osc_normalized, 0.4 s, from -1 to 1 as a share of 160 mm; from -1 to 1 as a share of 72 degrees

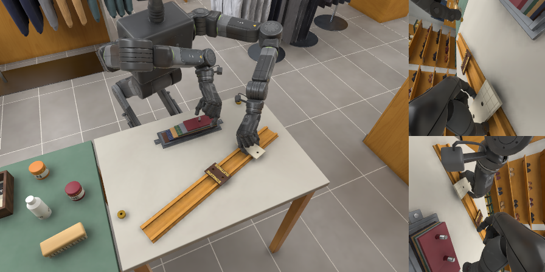R 444 -59 99, 5 -55 -83, 100 8 1, 46, tips 15 5 124, 15 88 126, 6 44 74, -10 41 64, -22 39 58. L 625 28 20, 53 4 -85, -8 100 0, 32, tips 15 -13 124, 15 -77 125, 7 -45 63, -10 -42 56, -22 -42 51. Base. Camera 1026 -527 872, -50 40 -76, 63 78 0

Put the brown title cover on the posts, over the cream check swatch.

[0.169, -0.089, -0.012, 0.002, 0.002, 0.214, 0.06, 0.000, 0.000, 0.000, 0.000, 0.000, 0.000, 0.000, 0.000, 0.000, 0.000, -0.007, 0.005, -0.001, 0.000, 0.009, 0.000, 0.000, 0.000, 0.000, 0.000, 0.000, 0.65, 0.000, 0.000, 0.000, 0.000, 0.000, 0.000, 0.000, 0.000, 0.000, 0.000, 0.000, 0.000, 0.000, 0.000, 0.000, 0.000, 0.000, 0.000]
